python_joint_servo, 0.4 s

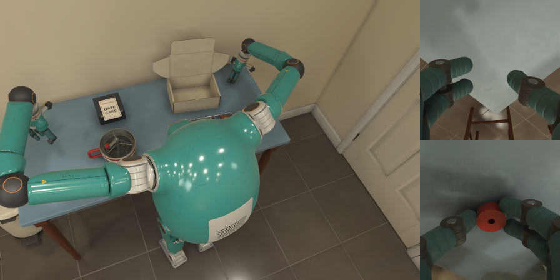R joints 58 82 -66 76 104 -63 -129, 480 -486 839, 11 16 -98, -68 73 4, 21, tips 0 -20 146, 12 17 146, -12 20 147. L joints 55 103 -36 108 104 -93 58, 373 449 1055, 2 2 -100, -84 -53 -3, 32, tips 0 25 146, 12 -24 147, -12 -24 147. Torso joints 480. Base. Camera -442 361 2129, 42 -35 -84, -51 -85 11
right.servo_j([1.010, 1.425, -1.154, 1.333, 1.809, -1.096, -2.259])
right.gripper.move(0.021)
right.move_thumb(0.000, -0.020, 0.146)
right.move_index(0.012, 0.017, 0.146)
right.move_middle(-0.012, 0.020, 0.147)
left.servo_j([0.965, 1.790, -0.636, 1.883, 1.822, -1.624, 1.011])
left.gripper.move(0.032)
left.move_thumb(0.000, 0.025, 0.146)
left.move_index(0.012, -0.024, 0.147)
left.move_middle(-0.012, -0.024, 0.147)
torso.move(0.480)
base.move(0.000, 0.000, 0.000)

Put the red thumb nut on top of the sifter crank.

right.servo_j([1.005, 1.506, -1.126, 1.400, 1.839, -1.131, -2.293])
right.gripper.move(0.004)
right.move_thumb(0.000, -0.011, 0.143)
right.move_index(0.012, 0.011, 0.144)
right.move_middle(-0.012, 0.013, 0.145)
left.servo_j([0.964, 1.791, -0.635, 1.885, 1.823, -1.623, 1.011])
